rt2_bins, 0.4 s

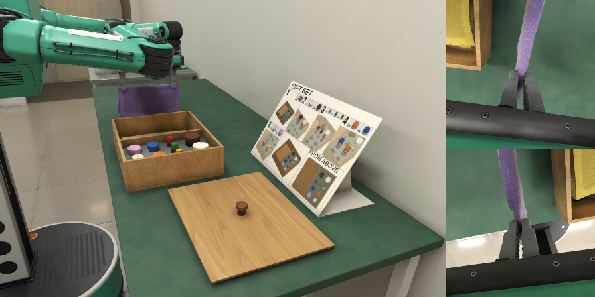R 400 44 201, 0 1 -100, -4 -100 -1, 5. L 599 33 200, 0 1 -100, 5 100 1, 9. Base. Camera 277 -1309 544, 34 84 -42, 93 -37 1

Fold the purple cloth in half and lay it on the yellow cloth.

0 127 99 130 128 128 130 245 127 101 131 128 128 131 244 128 128 128
